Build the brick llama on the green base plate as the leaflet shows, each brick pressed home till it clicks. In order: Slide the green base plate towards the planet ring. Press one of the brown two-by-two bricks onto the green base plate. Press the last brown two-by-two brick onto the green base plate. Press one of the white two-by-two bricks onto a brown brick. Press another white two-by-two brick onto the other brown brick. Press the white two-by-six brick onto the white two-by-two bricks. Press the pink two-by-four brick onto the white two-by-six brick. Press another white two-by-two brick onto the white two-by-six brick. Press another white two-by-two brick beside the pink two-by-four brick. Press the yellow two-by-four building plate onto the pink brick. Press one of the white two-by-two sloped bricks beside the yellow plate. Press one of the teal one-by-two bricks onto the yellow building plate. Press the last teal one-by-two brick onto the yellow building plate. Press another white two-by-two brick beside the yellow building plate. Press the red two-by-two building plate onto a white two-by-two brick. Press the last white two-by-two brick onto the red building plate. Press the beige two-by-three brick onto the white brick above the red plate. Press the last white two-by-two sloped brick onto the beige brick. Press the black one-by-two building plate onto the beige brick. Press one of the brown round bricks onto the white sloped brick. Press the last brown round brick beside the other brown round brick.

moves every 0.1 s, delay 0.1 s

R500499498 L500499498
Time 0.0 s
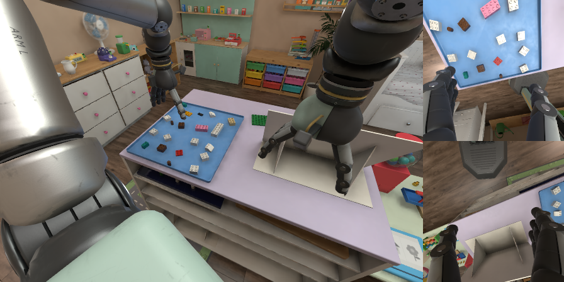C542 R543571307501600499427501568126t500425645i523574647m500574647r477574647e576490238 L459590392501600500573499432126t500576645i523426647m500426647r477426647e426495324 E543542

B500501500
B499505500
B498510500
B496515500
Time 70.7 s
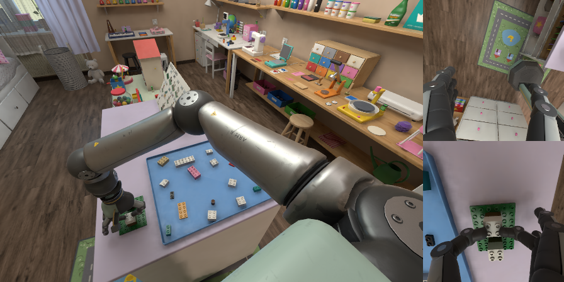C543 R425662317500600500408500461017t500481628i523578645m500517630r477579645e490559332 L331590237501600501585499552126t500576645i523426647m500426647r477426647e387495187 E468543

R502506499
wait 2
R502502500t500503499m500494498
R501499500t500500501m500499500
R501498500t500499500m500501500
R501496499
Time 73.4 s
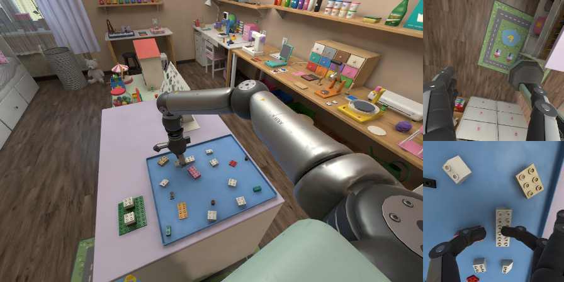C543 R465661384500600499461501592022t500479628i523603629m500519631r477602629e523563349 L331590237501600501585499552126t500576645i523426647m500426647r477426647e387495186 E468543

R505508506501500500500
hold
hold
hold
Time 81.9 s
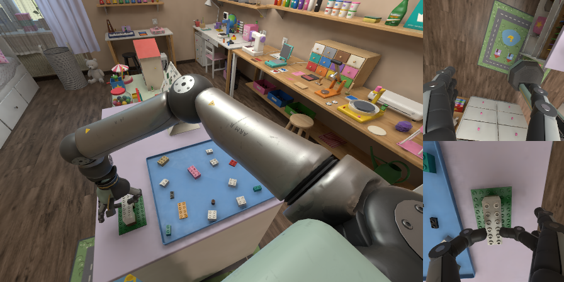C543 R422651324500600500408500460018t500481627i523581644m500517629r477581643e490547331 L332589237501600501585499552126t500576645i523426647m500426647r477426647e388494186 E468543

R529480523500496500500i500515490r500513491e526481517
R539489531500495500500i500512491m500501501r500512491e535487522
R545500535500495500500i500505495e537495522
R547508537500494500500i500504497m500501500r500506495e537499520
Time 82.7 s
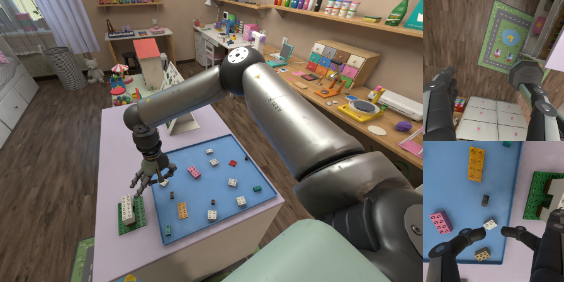C543 R452650349500600500415500447023t500479629i523598633m500520630r477602630e518542346 L331590237501600501585499552126t500576645i523426647m500426647r477426647e388494186 E468543

R545516535500494500500i500503497
R541516532500495500500
R536516528501496500500e525516506
R526517520
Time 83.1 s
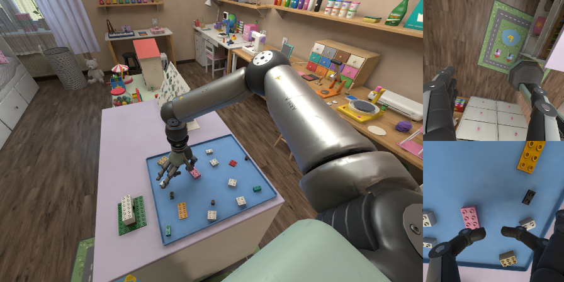C543 R471657364500600499420499440023t500479629i523602630m500520630r477602629e532545350 L331590237501600501585499552126t500576645i523426647m500426647r477426647e387495186 E468543

R514515510
R507509504
hold
hold
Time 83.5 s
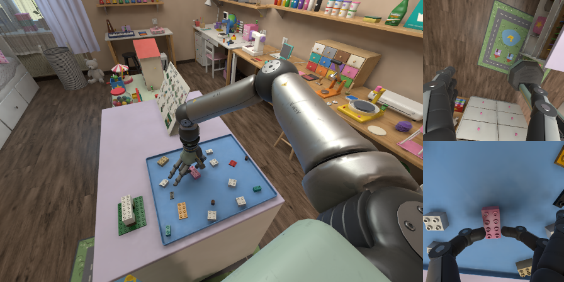C543 R478664370500600500421500438023t500479629i523602629m500520630r477602629e538550351 L331590237501600501585499552126t500576645i523426647m500426647r477426647e387495186 E468543

hold
R501501501500499500500
R501503501500498499500
R501505500
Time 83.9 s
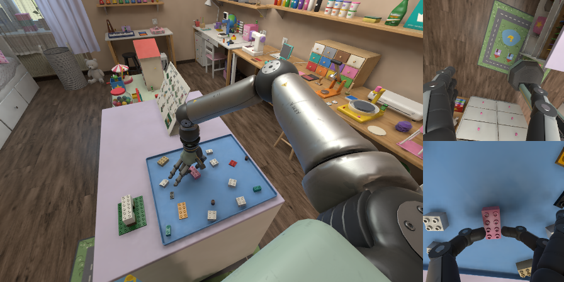C543 R478664370500600500422500438023t500479629i523602629m500520630r477602629e538550351 L331590237501600501585499552126t500576645i523426647m500426647r477426647e387495186 E468543

R501505500
R502503500
hold
R501500500
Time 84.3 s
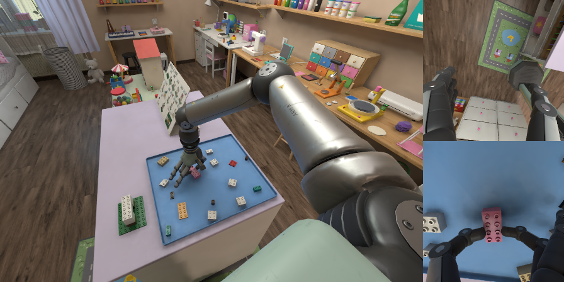C543 R478666371501600500422501437023t500479629i523602629m500520630r477602629e537551351 L331590237501600501585499552126t500576645i523426647m500426647r477426647e388495186 E468543

hold
Rt500502500m500499500
R501500499t500505500m500495500
R502501499
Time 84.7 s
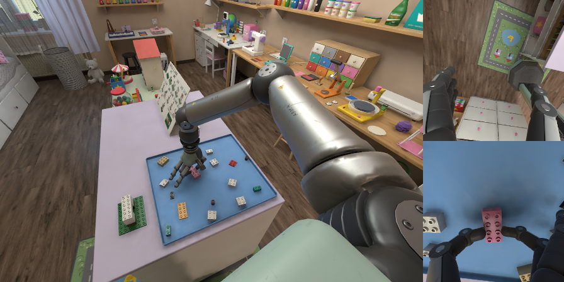C543 R478666371501600500422501437022t500479629i523602629m500519630r477602629e536551351 L331590237501600501585499552126t500576645i523426647m500426647r477426647e387495186 E468543

Rt500504500m500495500
Rt500499500m500499500
Rt500501499i500499501m500495498r500499501
Rt500503497i500495504m500492495r500496503
R501496500t500505497i500494505m500490495r500494505
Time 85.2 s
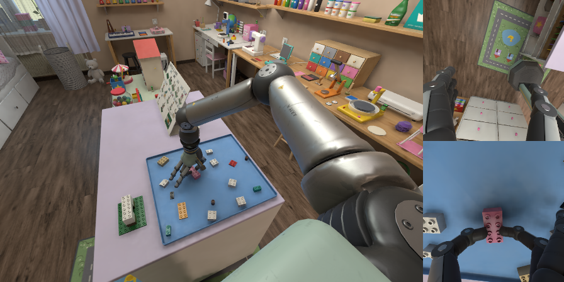C543 R478667371501600500422501437017t500481629i523602630m500516631r477602630e537552351 L331590237501600501585499552126t500576645i523426647m500426647r477426647e387495186 E468543

R501491500i500494505r500494505
R500484499t500507497i500494505m500490495r500494505
R498478497500499501500t500506497i500493505m500491496r500493505
R487473488500493500500t500504498i500493505m500494498r500493504
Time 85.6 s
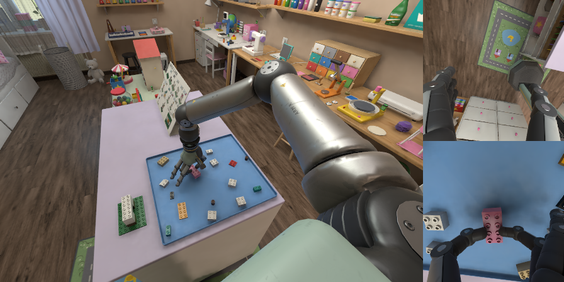C543 R478662370500600500423500437017t500481629i523595636m500516630r477595635e538548351 L331590237501600501585499552126t500576645i523426647m500426647r477426647e387495186 E468543

R475471478500485500500t500503498i500493504m500495498r500493504
R464478468500477500500i500494504r500494504e470484493
R458486464500471500500e460487490
R456490462500468500500i500496502r500496502e458490488
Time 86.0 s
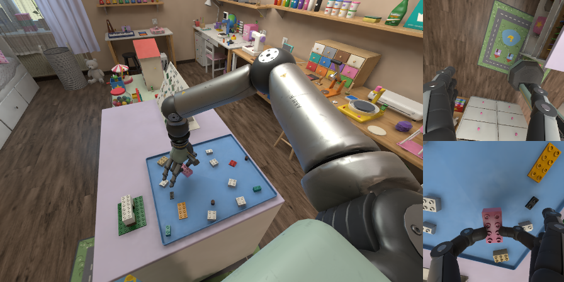C543 R468652362500600500437500422017t500481629i523587640m500516631r477588640e531542349 L331590237501600501585499552126t500576645i523426647m500426647r477426647e387495186 E468543

R458491463500468500500i500499500e459492486
R460491465500468500500e459491483
R460491465500468500500i500499500
R459491463500468501500r500500501
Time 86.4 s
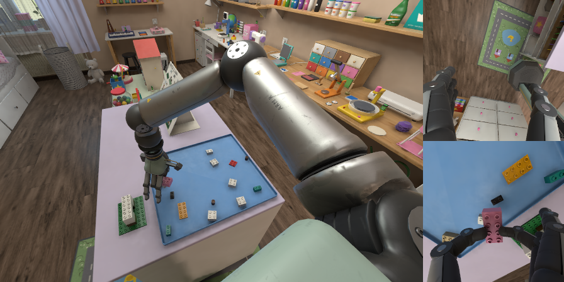C543 R447648344500600500488500401017t500481629i523585642m500516631r477583642e509537341 L331590237501600500585499552126t500576645i523426647m500426647r477426647e388494186 E468543

R457491462500468501500
R459492464500472500500r500499501
R463496467500478500500t500504498i500499501m500494497r500498501
R474504477500487501500t500503499m500495498r500499500
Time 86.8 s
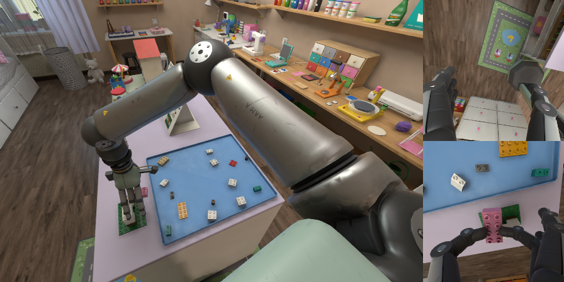C543 R430645330501600500528500404017t500481629i523583642m500516631r477584642e496535333 L331590237501600501585499552126t500576645i523426647m500426647r477426647e388494186 E468543

R487511488i500501500e484507488
R497508496r500501499e491506494
R501502499t500503498
hold
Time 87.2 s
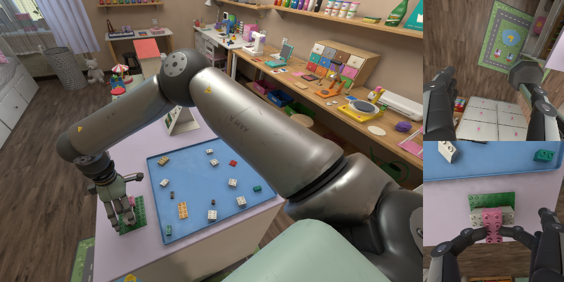C543 R422648324500600500539500408017t500481629i523584642m500516631r477583642e488538327 L332590237501600501585499552126t500576645i523426647m500426647r477426647e388494186 E468543

hold
R500502500
R500505501
R501504501
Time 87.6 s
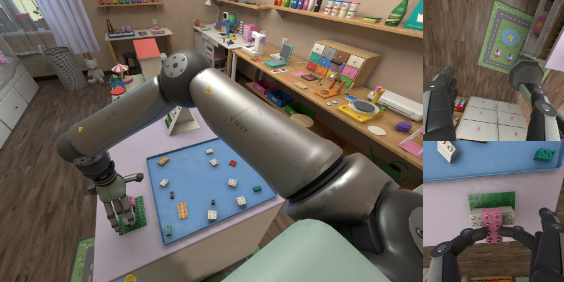C543 R422648324500600500539500408017t500481629i523584642m500516631r477583642e488538327 L332590237501600501585499552126t500576645i523426647m500426647r477426647e388494186 E468543

R501501501
hold
hold
hold
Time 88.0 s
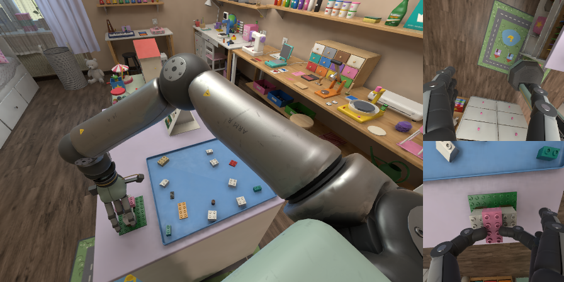C543 R422650324500600500539500408017t500481629i523584642m500516631r477583642e488539327 L332590237501600501585499552126t500576645i523426647m500426647r477426647e388494186 E468543

R501500500
R501501500
R502502499
R502504499
R502505499
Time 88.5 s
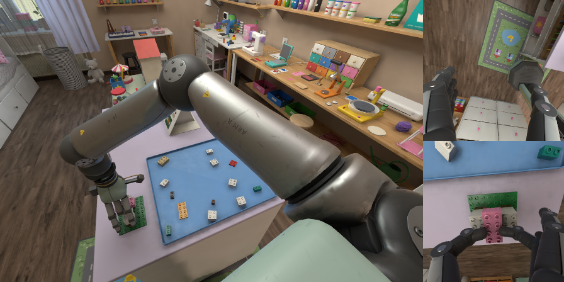C543 R422651324500600500539500408017t500481629i523584642m500516631r477583642e488539327 L332590237501600501585499552126t500576645i523426647m500426647r477426647e388494186 E468543

R502507500m500495497r500501500
R502509500t500504498i500498501m500494497r500499501
Rt500505498i500497501m500493497r500497502
Ri500496502m500492498r500495502
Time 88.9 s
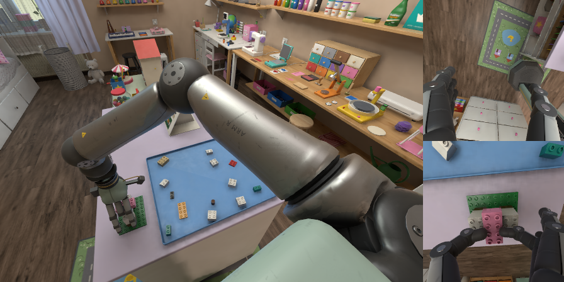C543 R421652325499600500539500408017t500481628i523582643m500516629r477583643e487541327 L331590237501600501585499552126t500576645i523426647m500426647r477426647e388495187 E468543

R503505499t500506498i500496502m500490497r500496502
Rr500497501
Rt500505499m500492498
R502502499t500502500i500501500m500497500r500501500
R502499499t500499500i500502499m500500501
R502498500m500501500
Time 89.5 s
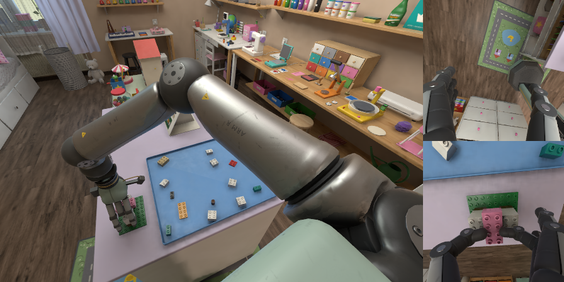C543 R422652324500600500539500408017t500481628i523580645m500516629r477580644e487541327 L331590237501600501585499552126t500576645i523426647m500426647r477426647e388495187 E468543

R502497500t500498500m500502500
R502493499t500499500
R503490500t500499500i500505497r500505497
R508489504i500513492m500501500r500512493
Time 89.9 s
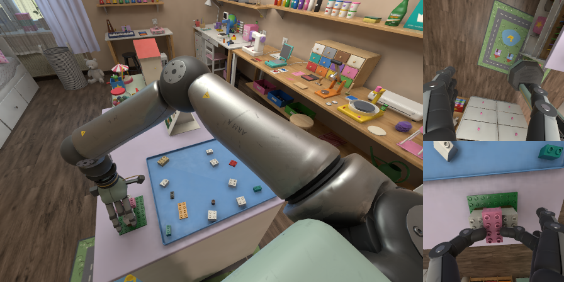C543 R422651324500600500539500408020t500480628i523581644m500518630r477580644e488540327 L332590237501600501585499552126t500576645i523426647m500426647r477426647e388494186 E468543

R515490510500499500500t500499501i500514492m500501501r500514492
R528496521i500513491m500501501r500513491
R540503530500498500500i500510492m500501501r500511492
R548506536500497500500i500505496r500505496e536495523
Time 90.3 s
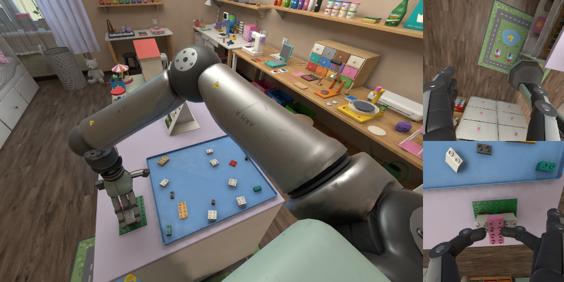C543 R428648329500600500540500408022t500479628i523596635m500519630r477595636e494536332 L332590237501600501585499552126t500576645i523426647m500426647r477426647e388494187 E468543

R551507537500497500500m500501500r500508493e541502525
R551507536500497500500r500504496e545510526
R552508537500497500500i500504496r500503497e546513523
R551508537500497500500r500503497e546515519
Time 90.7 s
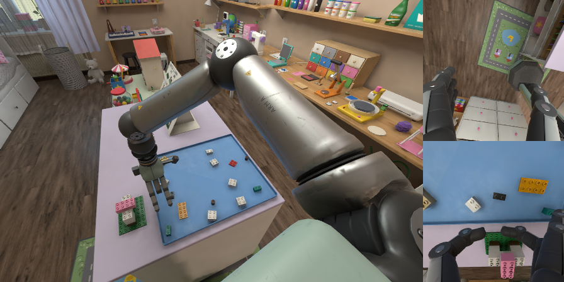C543 R450651345500600500544500410023t500479629i523600632m500519631r477601631e513537343 L331590237501600501585499552126t500576645i523426647m500426647r477426647e388495186 E468543

R551508537500497500500e545514515
R551507537500497500500e544512511
R551508537500497500500i500502498e542513508
R551508537501497499500e539512505
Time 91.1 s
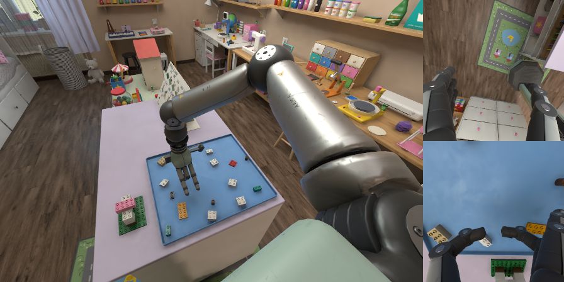C543 R472654361499600499548500413023t500479629i523599633m500520631r477600631e534542350 L331590237501600501585499552126t500576645i523426647m500426647r477426647e388495186 E468543

R552508537501497499500e539515503
R549509535i500503498
R544510532500498500500e528515500
R531512522i500504496
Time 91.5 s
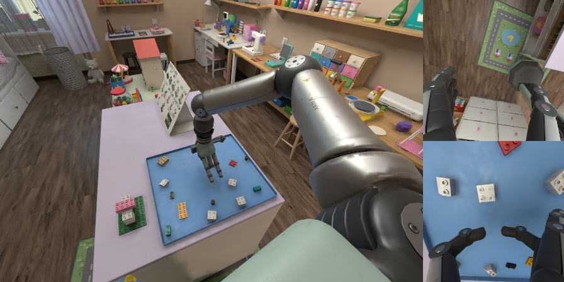C543 R493659378500600500552500415023t500479629i523598633m500520631r477601631e552548351 L331590237501600501585499552126t500576645i523426647m500426647r477426647e387495186 E468543

R519513512i500503497
R507508505
R501502501
R500499499i500501499
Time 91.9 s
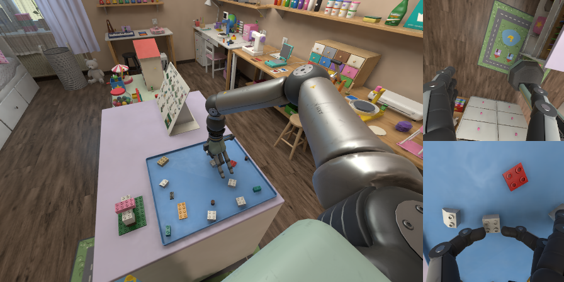C543 R502664384500600499553500415023t500479629i523602630m500520631r477601631e557553351 L331590237501600501585499552126t500576645i523426647m500426647r477426647e387495186 E468543

hold
hold
R500501500501500500500
R499503500501499500500
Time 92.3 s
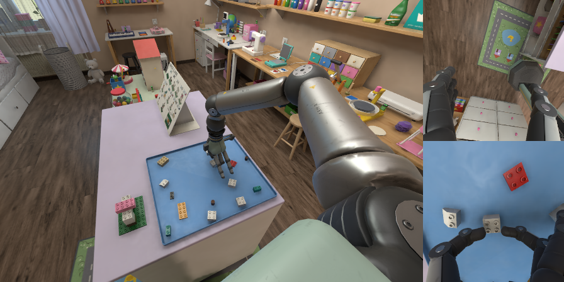C543 R502664385500600500553500415023t500479629i523602629m500520631r477601631e556553351 L331590237501600501585499552126t500576645i523426647m500426647r477426647e387495186 E468543

R499505499
R500505499
R500503499
hold
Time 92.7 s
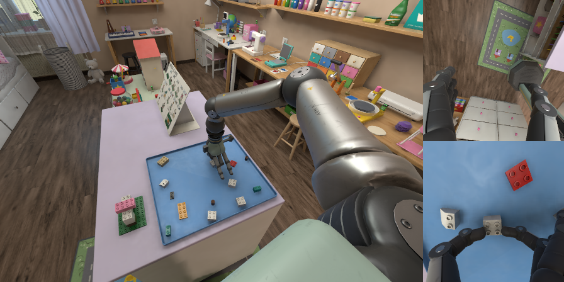C543 R502666384500600500554500416023t500479629i523602629m500520631r477601631e556554351 L331590237501600501585499552126t500576645i523426647m500426647r477426647e387495186 E468543

R501499500
hold
Rt500502500m500498500r500502498
R501501500t500505500m500495500
hold
Rt500504500m500495500
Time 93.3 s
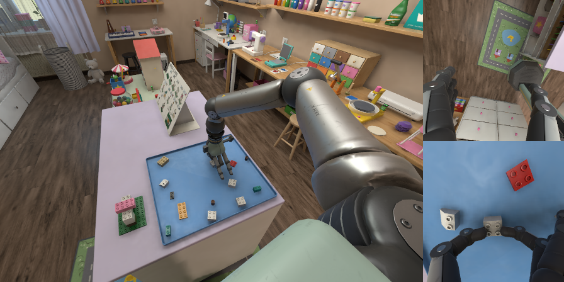C543 R502667385500600500554500416018t500481629i523602629m500517631r477600631e556554351 L331590237501600501585499552126t500576645i523426647m500426647r477426647e387495186 E468543

Rt500499500m500499500
Rt500501498i500498502m500495497r500501499
Rt500504497i500495504m500491495r500498501
R501496500t500506496i500494505m500490494r500495504
R500491499t500506497i500494505r500494505
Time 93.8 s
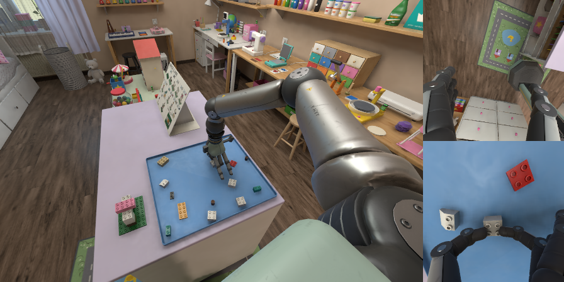C543 R502667385500600500554500416017t500481629i523600631m500516630r477597634e556554351 L331590237501600501585499552126t500576645i523426647m500426647r477426647e387495186 E468543

R499483498t500507497i500494505m500489495r500496503
R497476496500499500500i500493505r500497502
R483473488500493500500i500493505r500497502
R466474478500486500500t500507496i500493504
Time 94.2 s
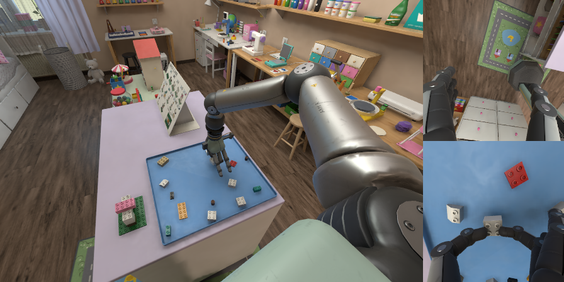C543 R501660384500600501554501416017t500481629i523594636m500516631r477591639e557551351 L331590237501600501585499552126t500576645i523426647m500426647r477426647e387495186 E468543

R453481471500480500500i500493504r500497502
R447488466500475500500i500493504e458491500
R446492465500472500500i500493504e453489497
R446492466500471500500i500493503e450491494
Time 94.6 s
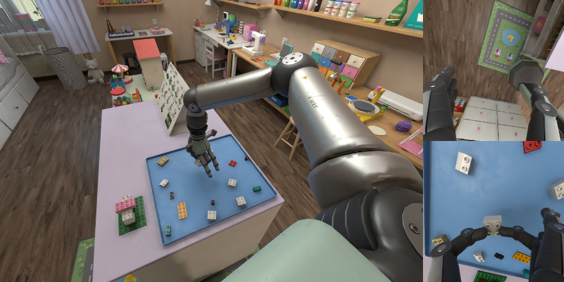C543 R479651371500600501580501440017t500481629i523584642m500516631r477588641e540544351 L331590237501600500585499552126t500576645i523426647m500426647r477426647e387495186 E468543

R447492465500470500500
R446491465500469500500
R446492466500469500500
R446492466500470501500
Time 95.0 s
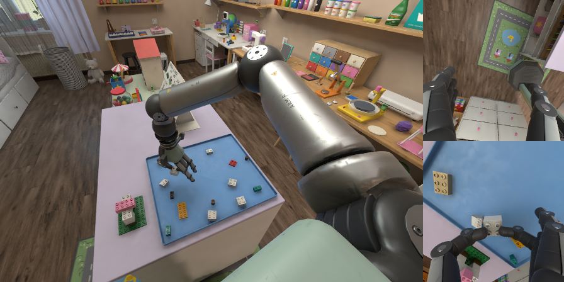C543 R458648358500600500597500476017t500481629i523578644m500516631r477587641e523541347 L331589237501600501585499552126t500576645i523426647m500426647r477426647e388494186 E468543

R446492465500471501500
R447492465500473500500
R450494467500476500500
R455497471500480501500
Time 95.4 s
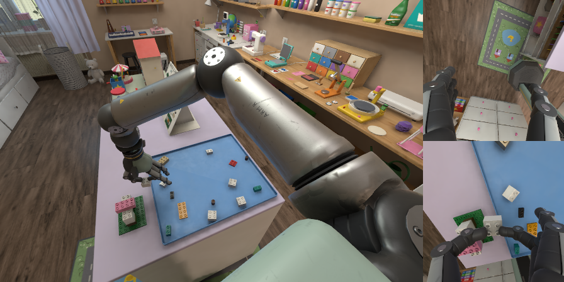C543 R431644341500600500597500525017t500481629i523578644m500516631r477587641e496539334 L331589237501600501585499552126t500576645i523426647m500426647r477426647e388494186 E468543

R468505479500488501500
R484512488
R495509496
R500502500500500501500
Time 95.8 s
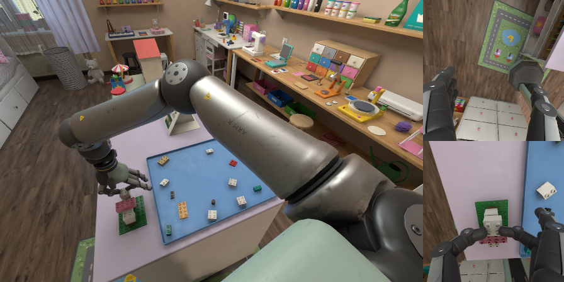C543 R419647333500600500592500539017t500481629i523578644m500516631r477587641e487543327 L332590237501600501585499552126t500576645i523426647m500426647r477426647e388494187 E468543

hold
R502499499500500500500
hold
hold
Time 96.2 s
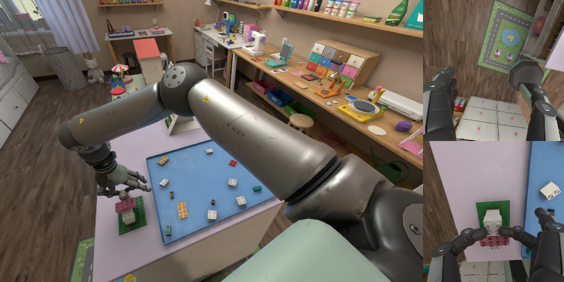C543 R418648333500600500592500539017t500481629i523578644m500516631r477587641e487543327 L332589237501600501585499552126t500576645i523426647m500426647r477426647e388494186 E468543

R502501497
R503502495
R503503496
R502503497
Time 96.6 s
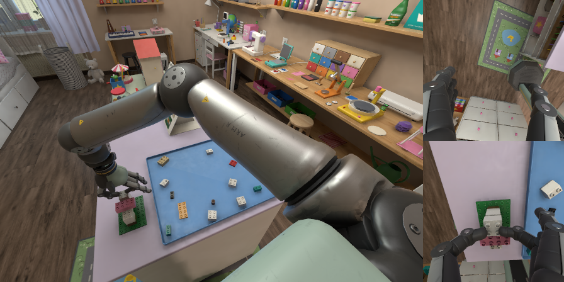C543 R418648332500600500592500539017t500481629i523578644m500516631r477587641e487543327 L332589237501600501585499552126t500576645i523426647m500426647r477426647e388494186 E468543

R501502498
hold
hold
R502499500
